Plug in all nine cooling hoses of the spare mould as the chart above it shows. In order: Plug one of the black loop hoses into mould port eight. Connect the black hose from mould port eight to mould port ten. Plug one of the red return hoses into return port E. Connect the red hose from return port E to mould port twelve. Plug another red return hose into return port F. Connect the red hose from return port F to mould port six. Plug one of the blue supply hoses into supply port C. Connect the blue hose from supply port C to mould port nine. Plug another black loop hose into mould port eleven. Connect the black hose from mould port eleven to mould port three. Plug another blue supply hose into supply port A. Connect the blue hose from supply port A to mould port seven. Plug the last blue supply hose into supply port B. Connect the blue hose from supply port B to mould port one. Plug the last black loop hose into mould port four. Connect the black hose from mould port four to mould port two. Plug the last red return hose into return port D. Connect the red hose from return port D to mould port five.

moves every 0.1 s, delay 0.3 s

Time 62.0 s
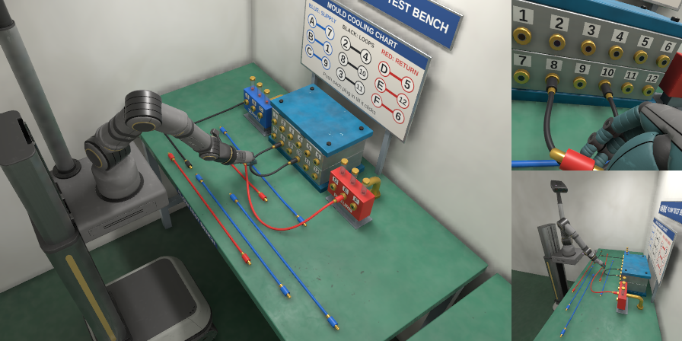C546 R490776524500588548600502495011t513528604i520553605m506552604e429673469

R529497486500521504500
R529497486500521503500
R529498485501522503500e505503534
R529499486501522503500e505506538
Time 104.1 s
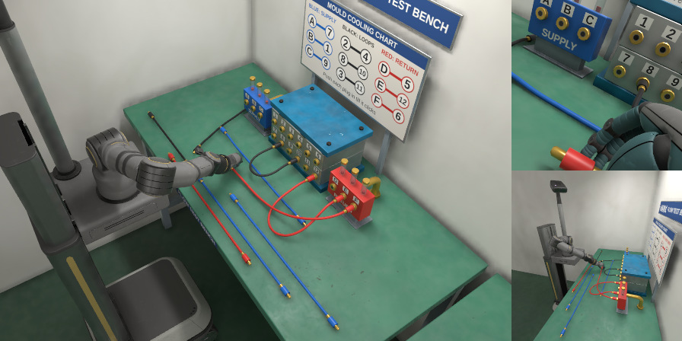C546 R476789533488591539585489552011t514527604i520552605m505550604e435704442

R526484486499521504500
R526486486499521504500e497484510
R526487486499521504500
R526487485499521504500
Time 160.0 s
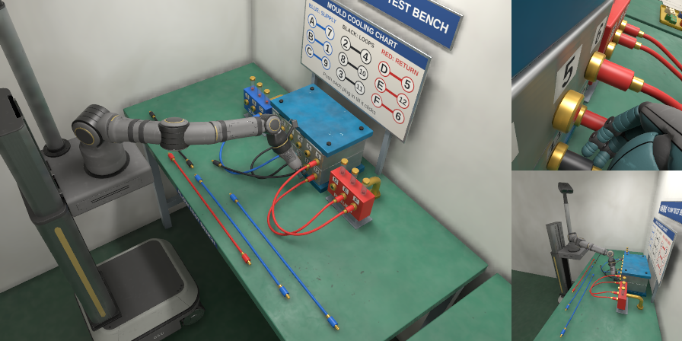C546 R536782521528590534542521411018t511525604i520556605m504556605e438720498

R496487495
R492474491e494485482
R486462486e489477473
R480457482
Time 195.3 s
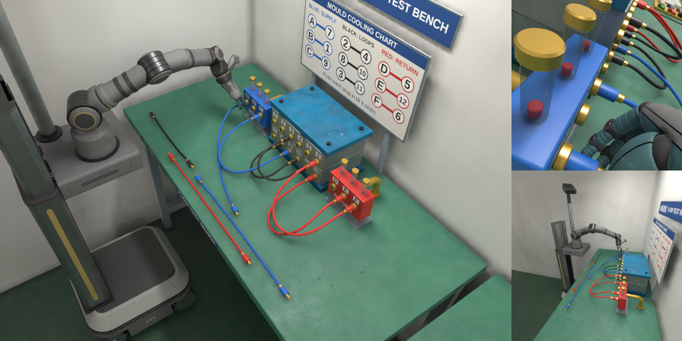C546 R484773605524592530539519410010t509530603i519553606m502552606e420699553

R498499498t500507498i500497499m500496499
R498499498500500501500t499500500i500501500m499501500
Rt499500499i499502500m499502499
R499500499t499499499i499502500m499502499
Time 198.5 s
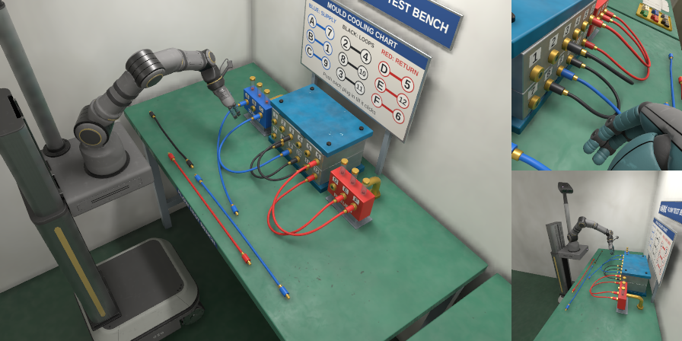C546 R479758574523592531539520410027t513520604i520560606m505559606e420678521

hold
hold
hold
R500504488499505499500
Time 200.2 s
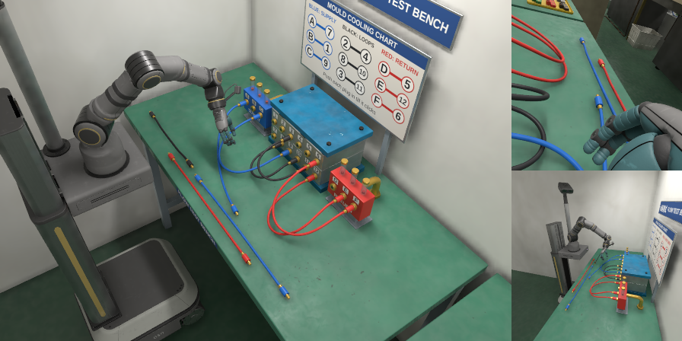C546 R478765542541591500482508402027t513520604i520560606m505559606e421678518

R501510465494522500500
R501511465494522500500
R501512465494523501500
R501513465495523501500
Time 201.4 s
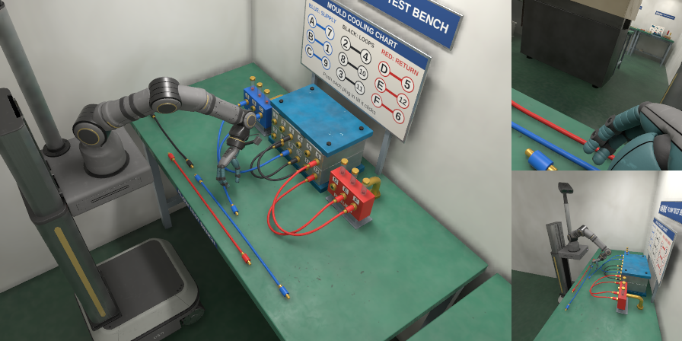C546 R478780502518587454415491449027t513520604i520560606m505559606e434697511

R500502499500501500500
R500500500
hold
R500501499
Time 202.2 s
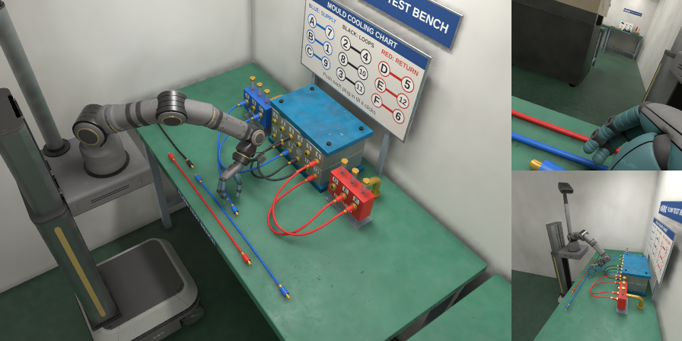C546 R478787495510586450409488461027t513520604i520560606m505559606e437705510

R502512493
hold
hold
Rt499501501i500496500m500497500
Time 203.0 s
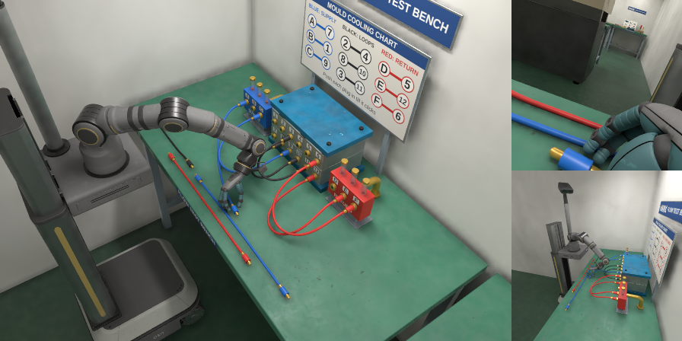C546 R479794490511587451409488460026t513521604i520559606m505559606e438710508

Rt499505498i500497499m500498499
Rt500513495i499495497m499496497
Rt501520492i498492496m499493496
Ri498490497m499492497
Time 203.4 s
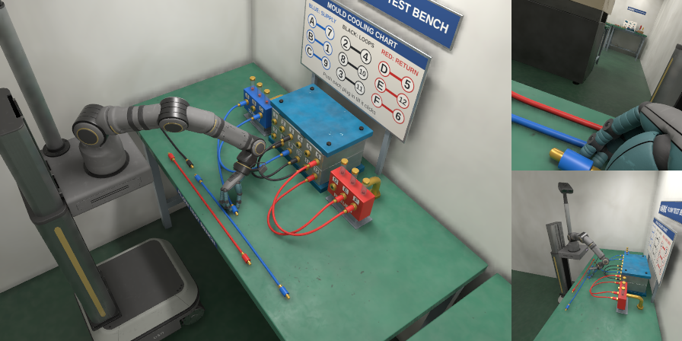C546 R479794490510587451409488460014t514526605i520553606m506553606e438710508

Ri498489497
hold
Ri498489496
hold
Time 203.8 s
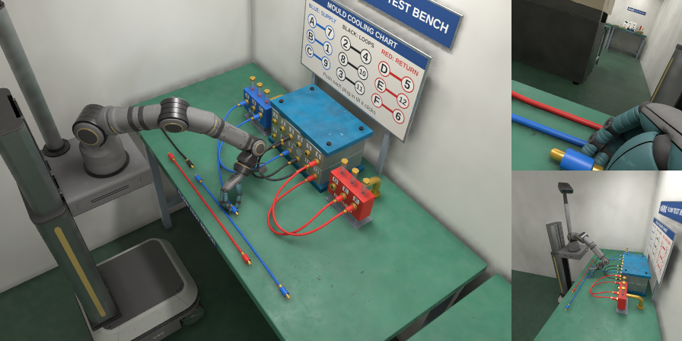C546 R479794490510587451409488460011t513529604i520553605m505552604e438710508

hold
R500491500500499500500
R500480501500497499500
R501469505500493498500t502514495i499490497m500495498e492472496
R502465512501488498500t502511496i499492497m500496498
R504467520502484497500
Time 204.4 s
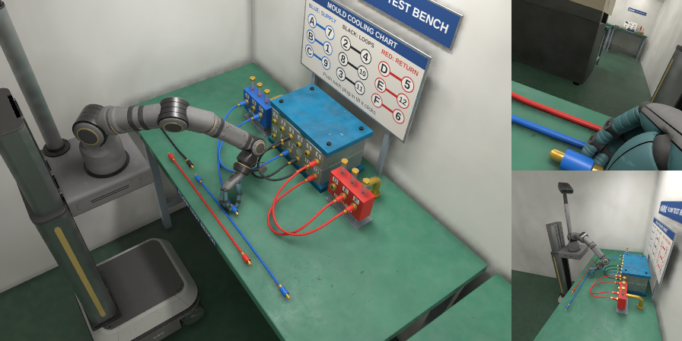C546 R479793490511587451410488459011t513529604i520553605m505551605e438709508

R506471527503480497500t502512496
R506476531503479497500
R507479532503478497500t502513496
R507481532503478498500m500497499
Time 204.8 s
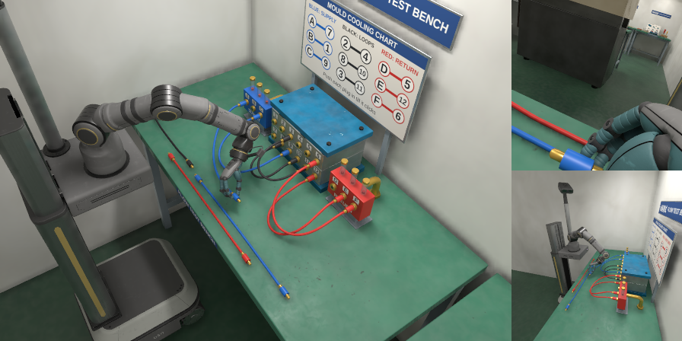C546 R480781495521587455417492445011t513528604i520553605m505551604e435698507

R507481532504478498500i499492498
R508482532504479498500t502512496
R508483532504479498500t502513496m500496499
R509486532504478498500t502512496
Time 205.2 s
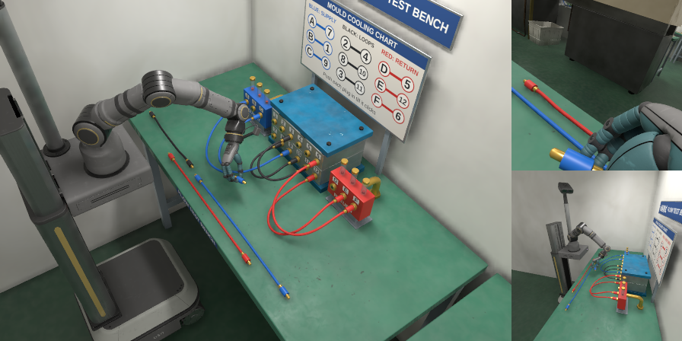C546 R483774507535587466435497424011t513528604i520553605m505552605e430689511

R509489532505478498500m500496498
R510494533505478499500
R511497533505478499500
R512501533505478499500
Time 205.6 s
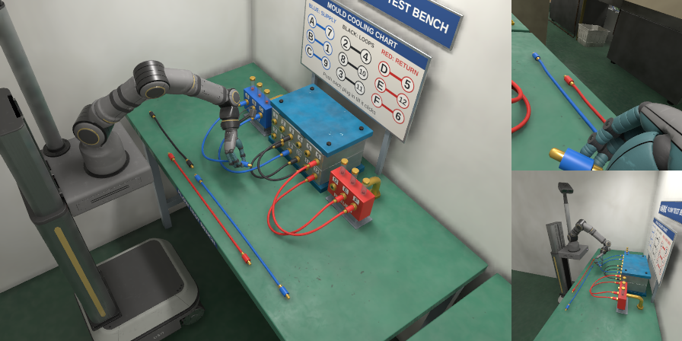C546 R487768519544588482458503409011t513529604i520553606m505552605e425682513

R513504533505478499500
R513507533504478500500t502514495i498490496m500495498
R514509534504478500500t502515495m500494498
R514510534505478501500t503517494i498489496m500493498
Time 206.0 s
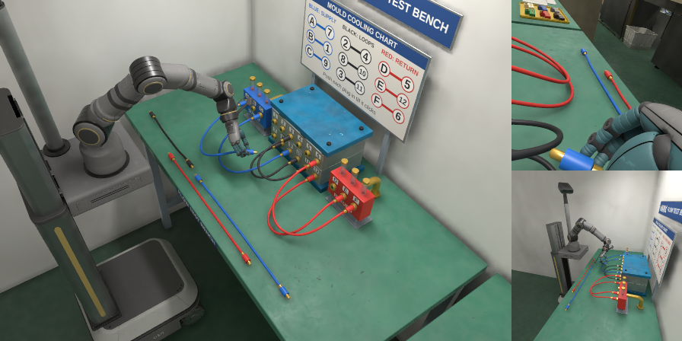C546 R491767531548588500484509402011t513529604i520553606m505552605e423680515

R515511534505478501500
R515515533505479501500
R516518531504481501500m499494497
R514520527504484501500
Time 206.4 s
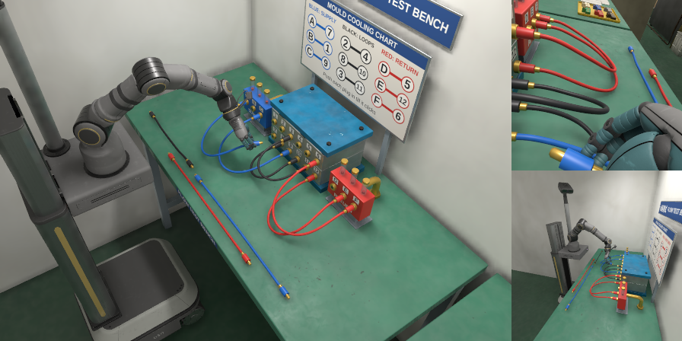C546 R496771544545588517511514402011t514529604i520553605m506551605e425682516

R513521523503488501500
R511519517502491501500
R509515512501494500500
R505509507501496500500
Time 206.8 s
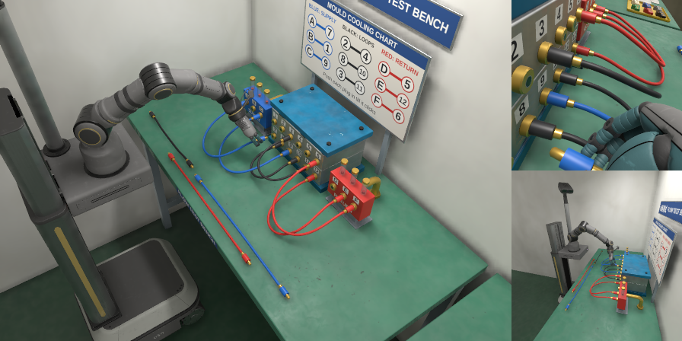C546 R501777556538587531533519407011t514529604i520553605m505551605e428687518

Rt502512496i499491497m500497499
hold
hold
R503499500499497502500
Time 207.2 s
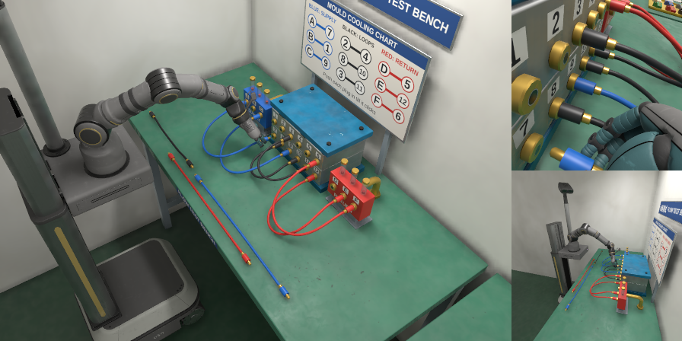C546 R504782560535587535539520410011t514529604i520553605m505551605e432692519

R505499501498493504500
R505499501
hold
hold
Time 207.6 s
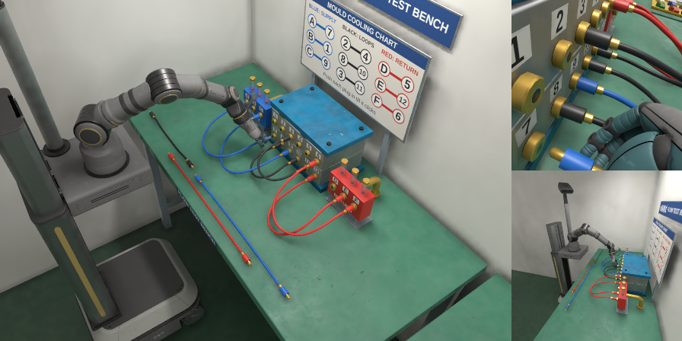C546 R504782560534587535540520411011t514528604i520553605m505551605e432692519

hold
R500500501499500501500
R501500501499500502500
R503500502499500502500
R505500503
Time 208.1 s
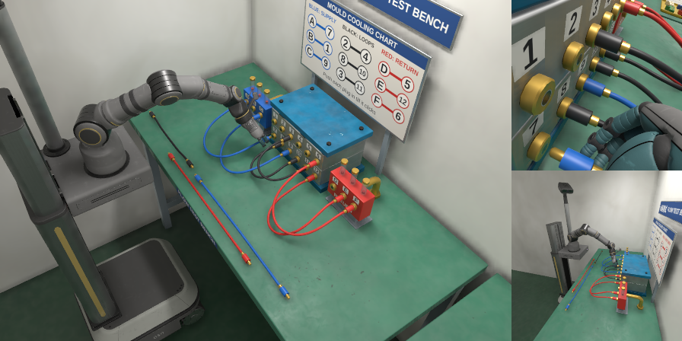C546 R505782561530589535544520413011t514528604i520553605m505551605e432693519

R505500504
R505499504500501500500
hold
Rm500496498
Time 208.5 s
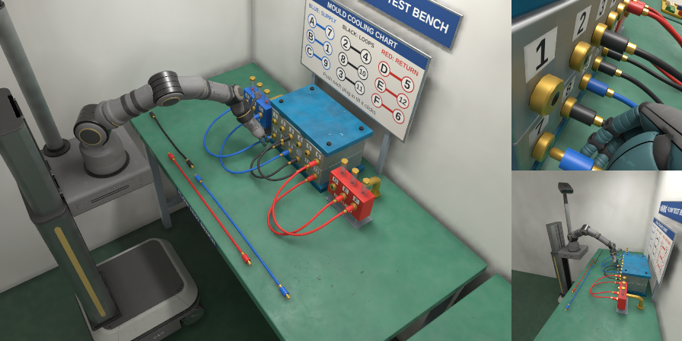C546 R506782561528590534544520412011t514528604i520553605m505551605e433695519

R501500501t502514495i498490497m500495498
Rt502516494i498489496m500494497
Rt502517494i498488496
Rt503520492i498487495m500492496
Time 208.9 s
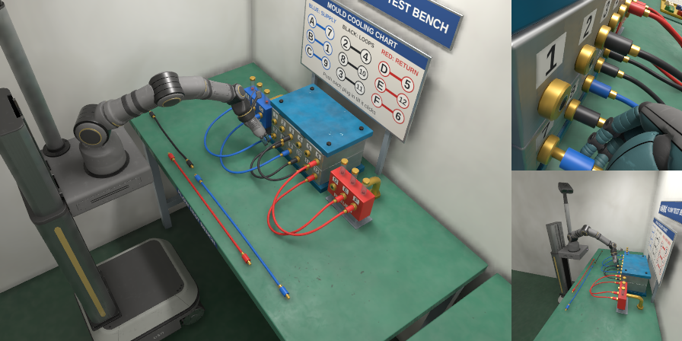C546 R507782562528590534543520412011t514529604i520553605m505551605e433696520

R502500502t504524490i497485495m500491496
R504500504500501500500t504524489i497485494
R505500506i498484494m500490496
R506500507500501500500t504524489
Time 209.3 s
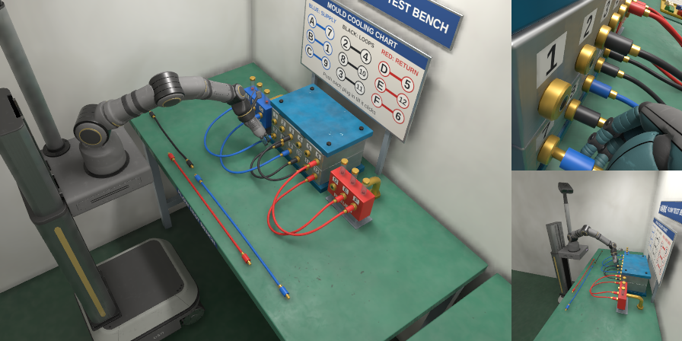C546 R507782562528590534543520412010t513529604i520553605m505551604e433696520

R507500507500501500500
R508500508
R509500510501501499500
R509500511t503524489i497487495m499489495
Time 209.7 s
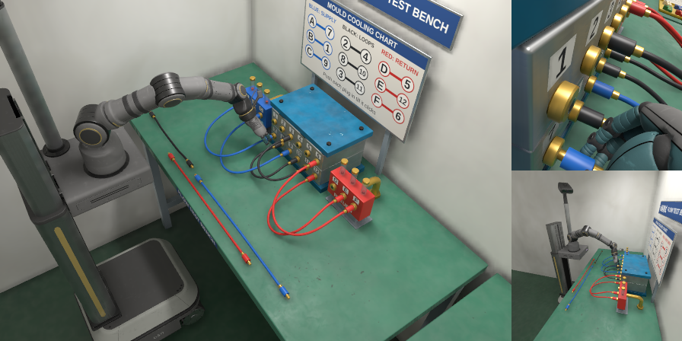C546 R508782563528590533542520411010t513529604i521553605m506551605e434697521

R508500511
R507500510501500499500
R507500510
hold
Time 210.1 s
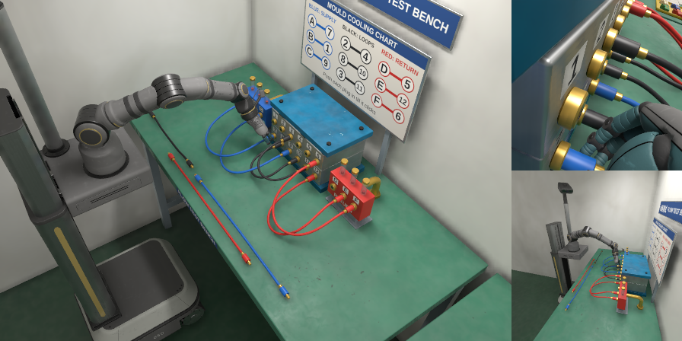C546 R510782564529590532539520410010t511530604i521553605m505552605e434699523

hold
R502500504500499500500
R499500499
R498500498
R498500498t503518493i498489497m500490496
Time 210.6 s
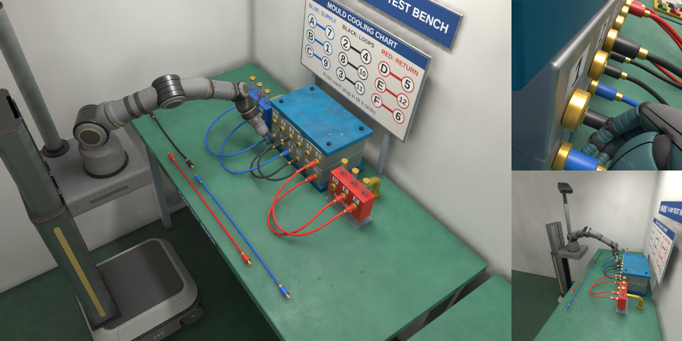C546 R510782564530590532538519410010t510531603i520554605m504553605e435700524

R498500499500500500500t500506498i499496499m500497499
Rt499500500i500501500m499501500
Rt499499500i500501500m499502500
R499500499t499499500i500502500m499502500
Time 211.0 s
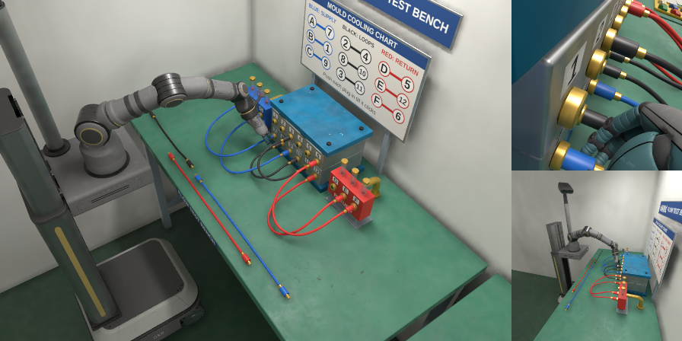C546 R509782564529590532539519410010t512531603i520554605m505553605e434698523

Rt499498500i500502500m500502500
Rt499493500i500505500m500505500
Rt501491500m501504500
Rt501493500i499501500m501502500
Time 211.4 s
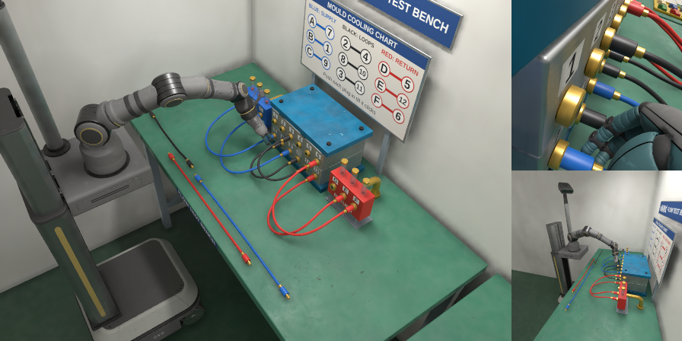C546 R509782564529590532539519410014t511529604i521556606m504555605e434698523

hold
R500498499
R497488496t501499501
R494476493e494483488
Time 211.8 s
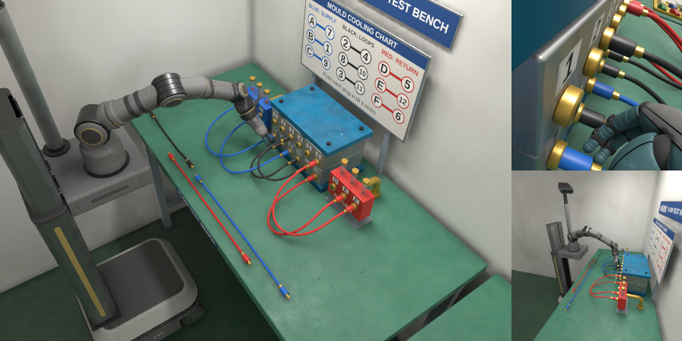C546 R509782563529590532539519410026t512521604i520560606m505559605e434698523

R491468490
R490466488500499500500
R488468487499494500500
R486470487498489500500
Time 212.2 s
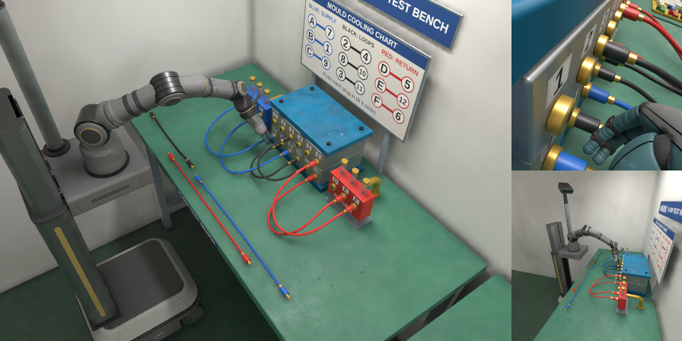C546 R508779562529590532539519410027t512519605i520559606m505559605e433695521

R483471485497483499500
R480472484497480498500
R478478481497478498500
R477487481497478498500
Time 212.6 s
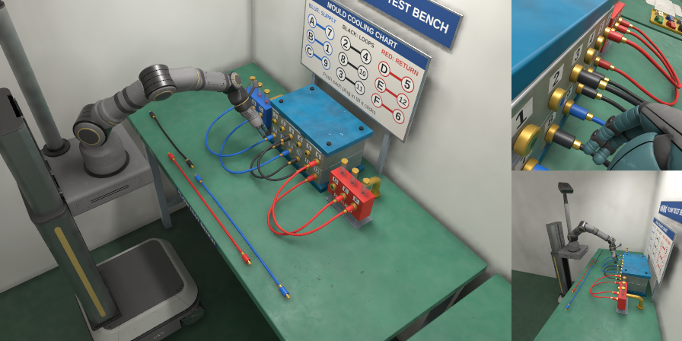C546 R504768559528590533542519411027t513519605i520559606m505559605e428685515

R476496481497477498500
R476502481497477498500
R476506480497477497500
R476509480498478497500
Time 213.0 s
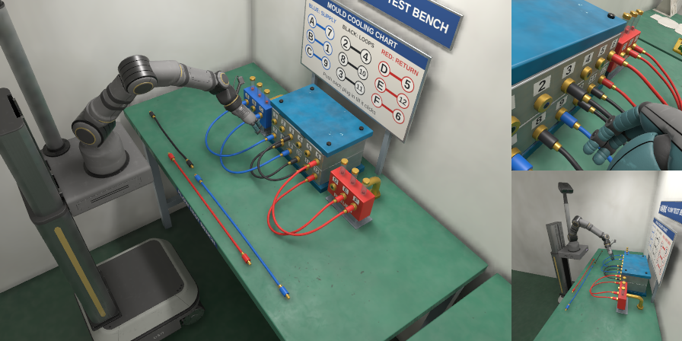C546 R497759553522591536564514424027t513519605i520559606m505559605e417674507

R476511480498478497500
R476513481498478497500e482493489
R475514481498477497500e487499479
R475515481499477498500e490505465
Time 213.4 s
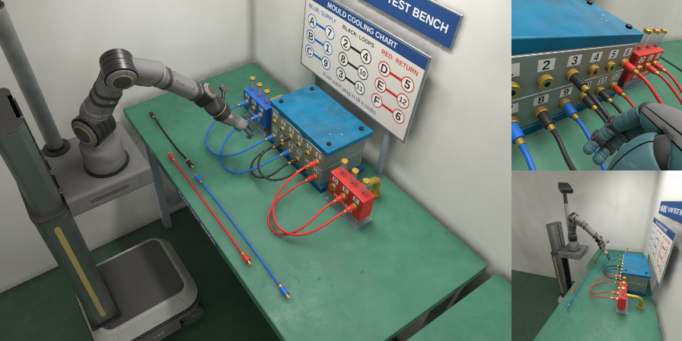C546 R487760545515591538585508448027t513519605i520559606m505559605e406667504

R475514481500477497500
R476513481500477497500
R477512482500477496500
R478513482500477495500
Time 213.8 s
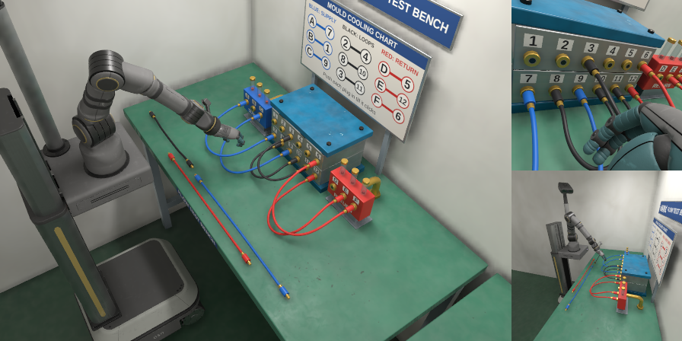C546 R479765539509592538595503470027t513519605i520559606m505559605e401666497

R478514482501477495500
R477515481501477496500
R476517481501477496500
R476518481501478496500
